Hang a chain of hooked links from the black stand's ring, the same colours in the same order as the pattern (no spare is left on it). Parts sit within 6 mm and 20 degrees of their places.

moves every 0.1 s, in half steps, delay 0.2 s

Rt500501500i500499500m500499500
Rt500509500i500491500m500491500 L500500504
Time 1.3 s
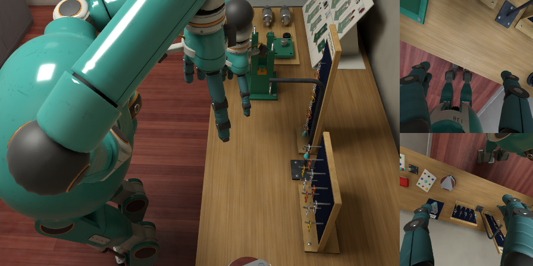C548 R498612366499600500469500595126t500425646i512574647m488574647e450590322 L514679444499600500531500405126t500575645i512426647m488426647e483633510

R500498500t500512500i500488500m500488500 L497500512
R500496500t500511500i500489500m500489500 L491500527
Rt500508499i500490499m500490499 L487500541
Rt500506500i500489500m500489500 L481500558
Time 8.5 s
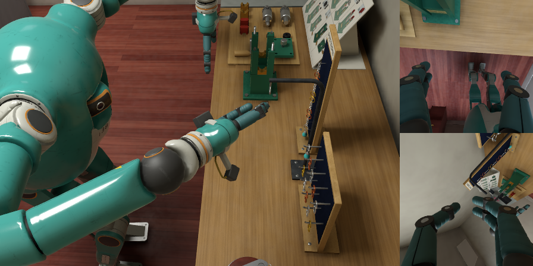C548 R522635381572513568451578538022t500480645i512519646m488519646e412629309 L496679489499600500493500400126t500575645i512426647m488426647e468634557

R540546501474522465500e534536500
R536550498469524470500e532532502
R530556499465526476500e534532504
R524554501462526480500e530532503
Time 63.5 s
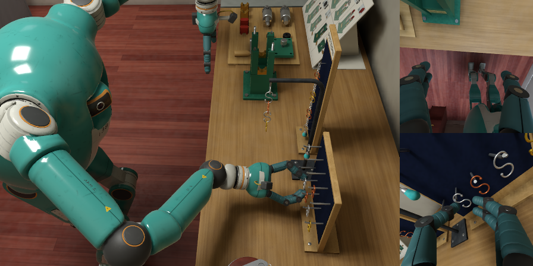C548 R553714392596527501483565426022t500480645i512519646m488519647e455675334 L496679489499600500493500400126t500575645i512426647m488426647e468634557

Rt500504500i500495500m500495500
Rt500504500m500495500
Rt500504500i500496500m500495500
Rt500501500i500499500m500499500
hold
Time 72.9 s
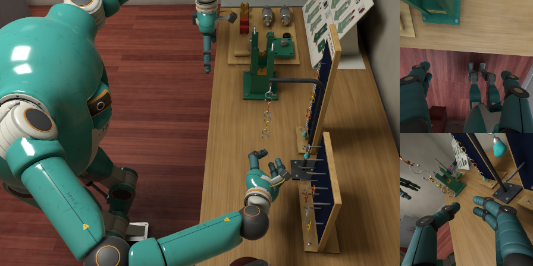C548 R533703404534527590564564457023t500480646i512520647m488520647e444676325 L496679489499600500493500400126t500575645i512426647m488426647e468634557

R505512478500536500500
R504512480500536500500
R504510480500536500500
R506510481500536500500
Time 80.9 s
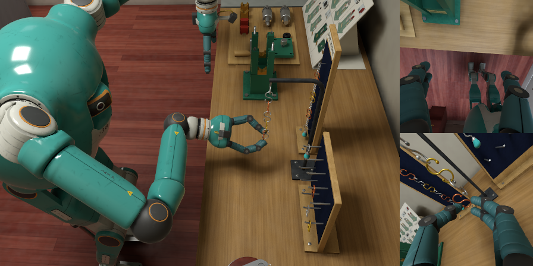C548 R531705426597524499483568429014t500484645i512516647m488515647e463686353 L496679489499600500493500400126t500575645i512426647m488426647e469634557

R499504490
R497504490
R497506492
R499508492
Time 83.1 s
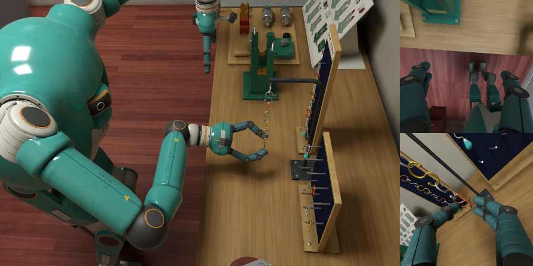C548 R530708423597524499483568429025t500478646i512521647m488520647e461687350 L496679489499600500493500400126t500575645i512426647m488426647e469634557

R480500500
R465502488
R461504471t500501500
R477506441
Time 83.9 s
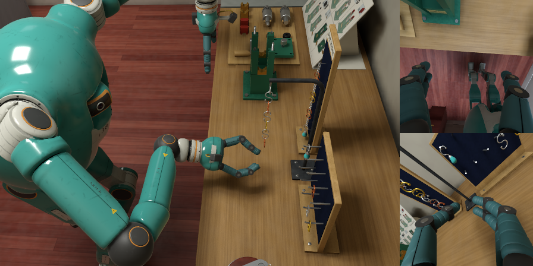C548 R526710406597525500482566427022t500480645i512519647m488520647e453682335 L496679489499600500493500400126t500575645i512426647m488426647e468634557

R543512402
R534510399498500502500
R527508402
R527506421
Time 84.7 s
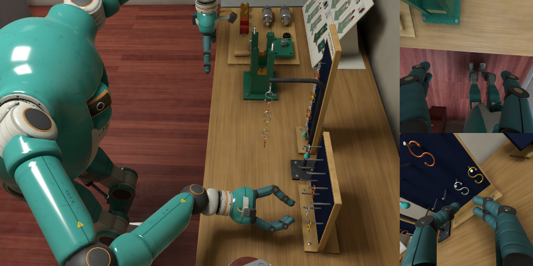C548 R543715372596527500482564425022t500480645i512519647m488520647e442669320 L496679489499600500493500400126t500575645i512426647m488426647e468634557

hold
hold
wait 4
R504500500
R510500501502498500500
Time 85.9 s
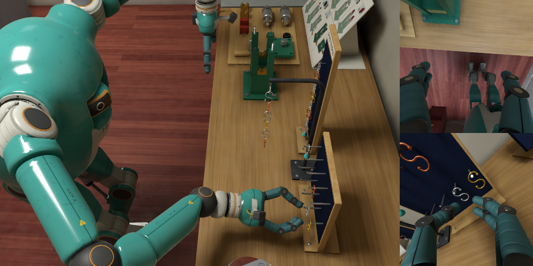C548 R548714372596527501482565426022t500480645i512519647m488520647e444670322 L496679489499600500493500400126t500575645i512426647m488426647e469634557

R516500500
R510500499
hold
hold
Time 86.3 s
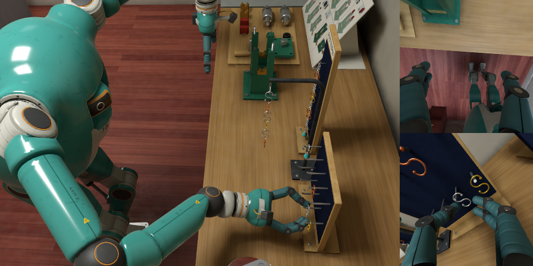C548 R551714372596527501482565426022t500480645i512519647m488520647e446670323 L496679489499600500493500400126t500575645i512426647m488426647e469634557

R500500500t500504500i500495500m500496500
Rt500505500i500494500m500495500
Rt500505500i500494500m500495500
Rt500501500i500498500m500499500
Ri500499499
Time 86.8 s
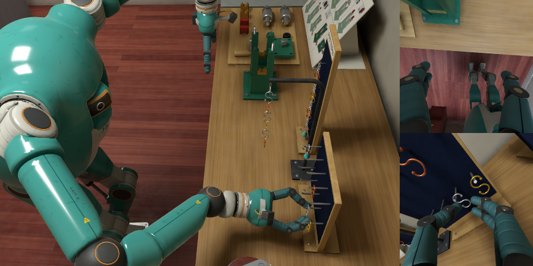C548 R551714372596527501482565426014t500483646i512515647m488516647e446670323 L496679489499600500493500400126t500575645i512426647m488426647e469634557

hold
Rt500502499i500498499m500499499
hold
Rm500499500
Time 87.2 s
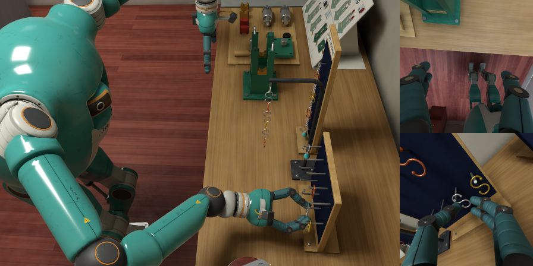C548 R551714372596527501482565426015t500483646i512515647m488515647e446670323 L496679489499600500493500400126t500575645i512426647m488426647e468634557

hold
R500494500
R496490500
R486490500
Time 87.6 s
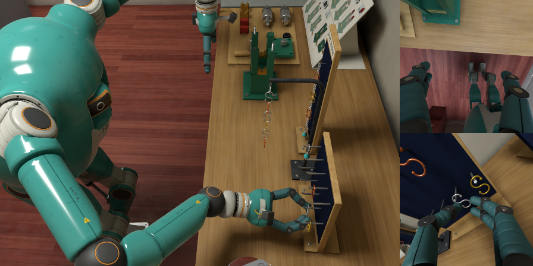C548 R551714372596527501482565426014t500484645i512515647m488515647e446670323 L496679489499600500493500400126t500575645i512426647m488426647e468634557

R471494503
R457496505
R451494506500496500500e478484481
R460496514500486500500
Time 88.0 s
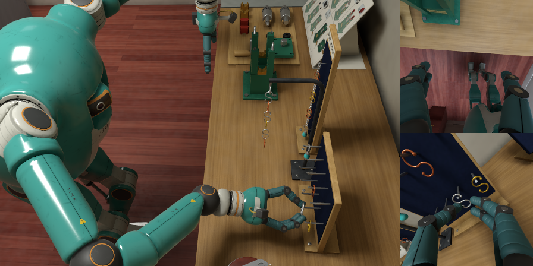C548 R544712373596527501482565426014t500484645i512515647m488515647e443668320 L496679489499600500493500400126t500575645i512426647m488426647e468634557

R473498521500476500500
R483502526500470500500
R489502527500468500500
R491502525500468500500
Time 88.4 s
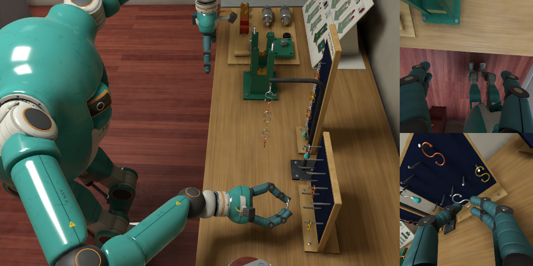C548 R538712377595527516494565424014t500484645i512515647m488515647e438665317 L496679489499600500493500400126t500575645i512426647m488426647e469634557

R493502525500466500500
R493502525502466500500
R495500528502464500500
R495502530500464500500
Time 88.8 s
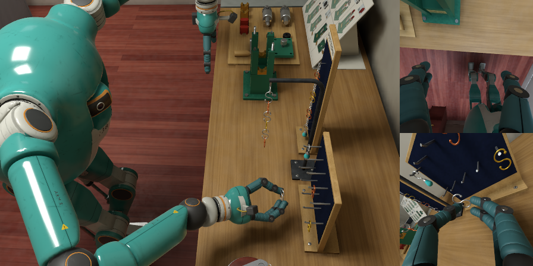C548 R536712384587527542515566426014t500484645i512515647m488515647e435664315 L496679489499600500493500400126t500575645i512426647m488426647e468634557

R495504528500464500500
R497504528500464500500
R497506524500464502500
R497504526500462500500
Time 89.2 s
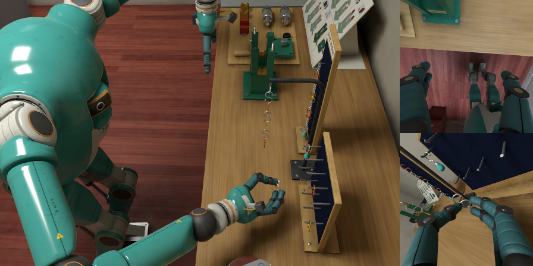C548 R535712390575527561532566432014t500484645i512515647m488515647e431675316 L496679489499600500493500400126t500575645i512426647m488426647e468634557

R497502528500462500500
R497500530500462500500
R496498532500462500500
R496502532502460500500
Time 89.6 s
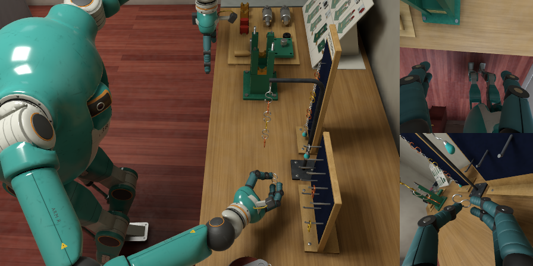C548 R534713396555527579550565443014t500484645i512515647m488515647e433687323 L496679489499600500493500400126t500575645i512426647m488426647e469634557

R498502532500460500500
R498502532500462500500
R498502532500462500500
R496504532500462502500
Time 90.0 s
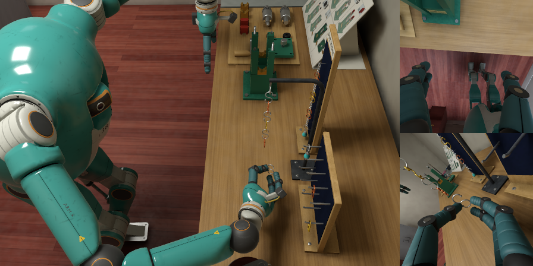C548 R533713403530526592564565460014t500484645i512515647m488515647e444690332 L496679489499600500493500400126t500575645i512426647m488426647e469634557

R498502532500464500500
R497502528500470500500
R497500522498476500500
R498500514498484500500
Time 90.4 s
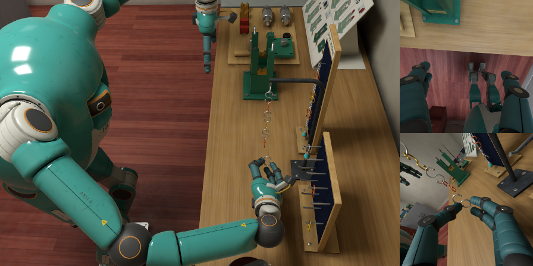C548 R532714410505526597572566479014t500484645i512515647m488515647e456688343 L496679490499600500493500400126t500575645i512426647m488426647e469634557

R499502510500490500500
hold
hold
hold
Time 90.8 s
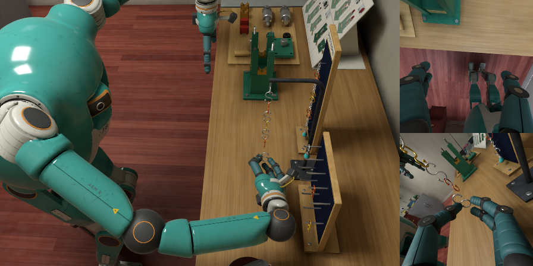C548 R531714412496526597574566485014t500484645i512515647m488515647e460686348 L496679489499600500493500400126t500575645i512426647m488426647e469634557

hold
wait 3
R495498509502502502500
R490498519504502502500
R485498522502502502500
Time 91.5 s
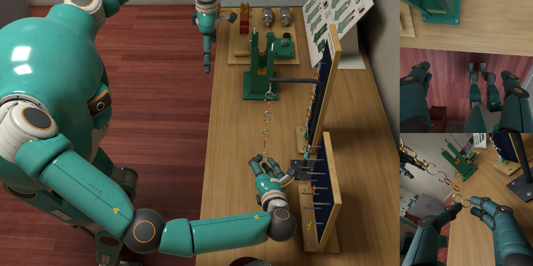C548 R531714413497526597574566485014t500484645i512515647m488515647e460687347 L496679489499600500493500400126t500575645i512426647m488426647e469634557

R483498524
R487498525
R493500525
R502498520
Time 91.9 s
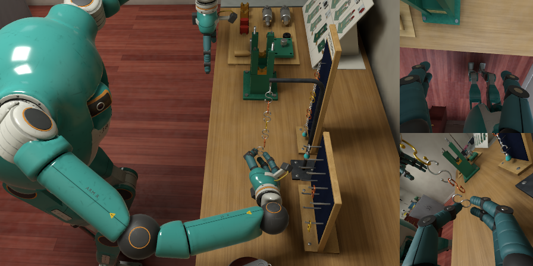C548 R528714418498525597573567485014t500484645i512515647m488515647e457689345 L496679489499600500493500400126t500575645i512426647m488426647e469634557

R507500513
R511498505
R512500499
R510502499
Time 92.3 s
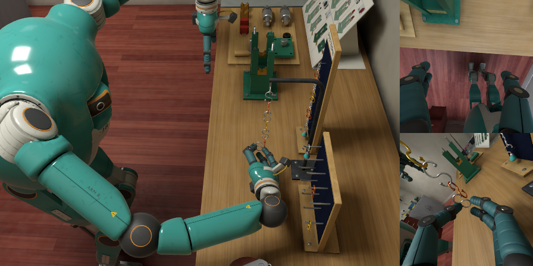C548 R529713421498525597573567485014t500484645i512515647m488515647e458689347 L496679490499600500493500400126t500575645i512426647m488426647e469634557

R508504499
R508504499
R508508499
R506510501
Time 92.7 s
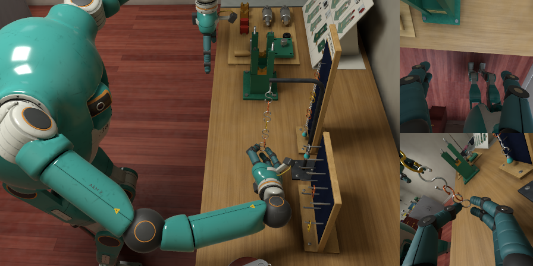C548 R531714421497525597573567485014t500484645i512515647m488515647e460688350 L496679489499600500493500400126t500575645i512426647m488426647e469634557

R502510500
R500508500
R500508500
hold
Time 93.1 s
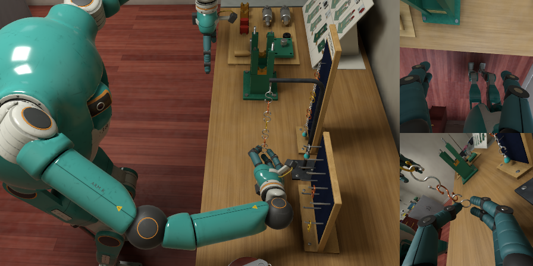C548 R532716421498525597573567485014t500484645i512515647m488515647e461689351 L496679489499600500493500400126t500575645i512426647m488426647e469634557

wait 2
Rt500501500i500499500
Rt500501500i500499500
Rt500498500i500502500m500502500
Rt500497500i500503500m500503500
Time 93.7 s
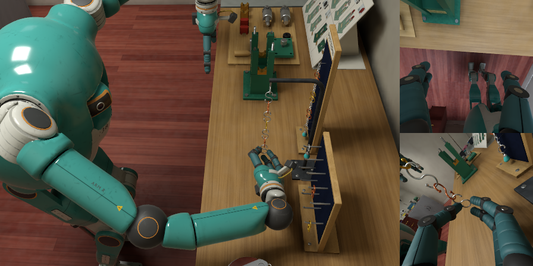C548 R532716421498525597573567485014t500484645i512515647m488515647e461689351 L496679489499600500493500400126t500575645i512426647m488426647e469634557

Rt500495500i500504500m500505500
Ri500505500m500505500
hold
hold
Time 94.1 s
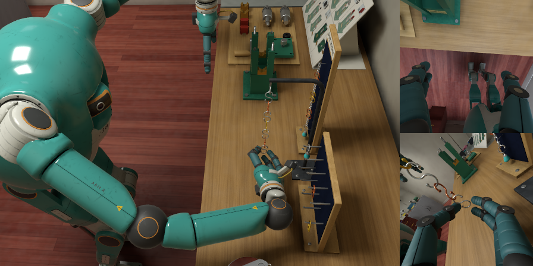C548 R532716421498525597573567485021t500480645i512518647m488518647e461689351 L496679489499600500493500400126t500575645i512426647m488426647e469634557

hold
hold
hold
hold
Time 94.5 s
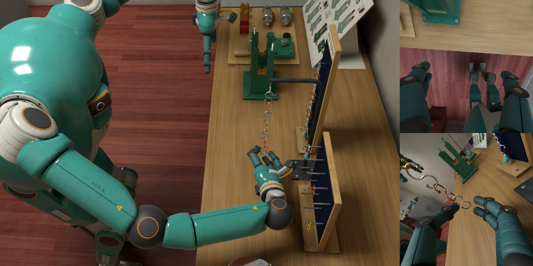C548 R532716421498525597573567485025t500479645i512521647m488521647e461689351 L496679489499600500493500400126t500575645i512426647m488426647e469634557

Ri500499500
Re502488496
Re505478491
Re507476489
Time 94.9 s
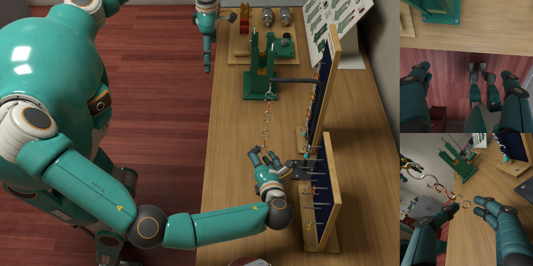C548 R532717421497525597573567485025t500479645i512521647m488521647e461688351 L496679490499600500493500400126t500575645i512426647m488426647e468634557

Re507476489
Re509474489
Re509474491
R500500496t500501500i500499500m500499500
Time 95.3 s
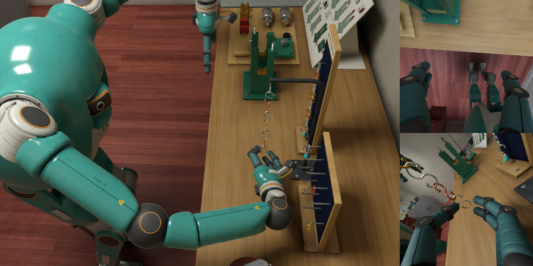C548 R532716421498525597573567485025t500479645i512520647m488521647e463682349 L496679489499600500493500400126t500575645i512426647m488426647e468634557

R500498486e501488492
R497498475e496492485
R496498461500504500500m500499500e489492477
R499496458498510498500e478492463
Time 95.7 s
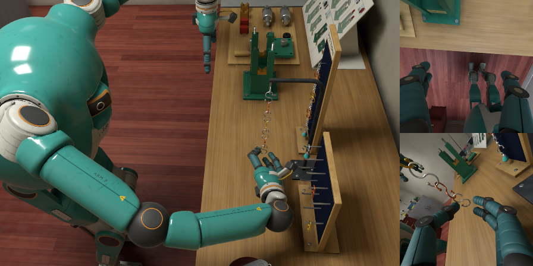C548 R531716417498525597573567485023t500479645i512520647m488520647e463679347 L496679490499600500493500400126t500575645i512426647m488426647e468634557

R502488466494518495500
R503486478491526495500
R506480487489532495500
R505480489491534495500
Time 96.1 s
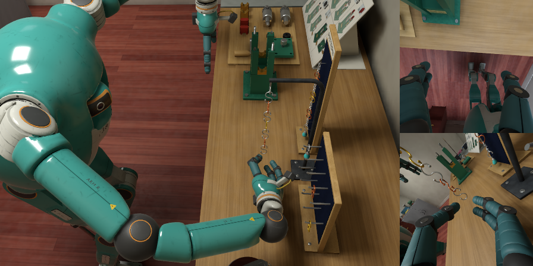C548 R532714411511529595572564473023t500479645i512520647m488519647e457677336 L496679489499600500493500400126t500575645i512426647m488426647e468634557

R505480491491534493500
R507482491489534493500
R507482493489534493500
R507482495491534493500
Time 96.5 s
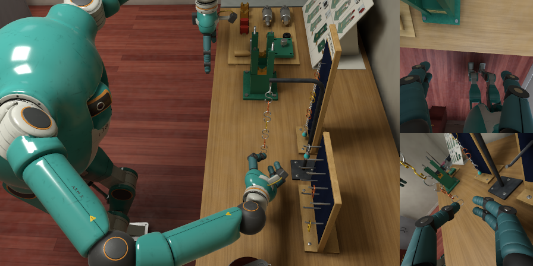C548 R534710408539536585563557447023t500479645i512520647m488519647e449670325 L496679489499600500493500400126t500575645i512426647m488426647e468634557

R509480495491534493500
R509480495489534493500
R506480497489534493500
R506480497491534493500e526402515
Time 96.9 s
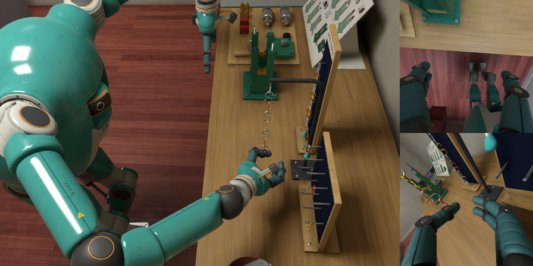C548 R536707407558539572552550431023t500479645i512520647m488519647e447657321 L496679489499600500493500400126t500575645i512426647m488426647e468634557

R509480493491536493500
R509486491489536495500
R509484493489536495500
R511484495487536494500
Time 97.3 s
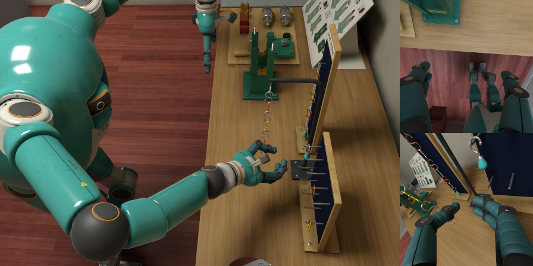C548 R538702406576540551534542416023t500479645i512519647m488519647e453639326 L496679489499600500493500400126t500575645i512426647m488426647e468634557

R511482495487536492500
R511482495489536493500
R513482495491536493500
R515482496491534495500
